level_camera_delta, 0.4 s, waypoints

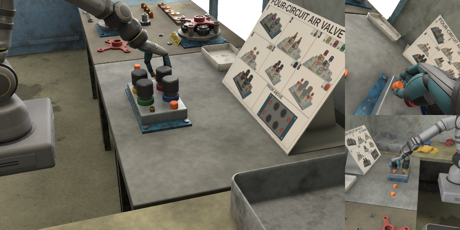R -57 496 1149, 0 100 0, 100 0 10, 14, tips 13 26 104, 20 54 105, 5 53 105. Base. Camera 562, -1 49 87, 100 2 0

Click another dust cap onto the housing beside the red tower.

R500511500500500500486t501514496i499493498m500494497 B500500500
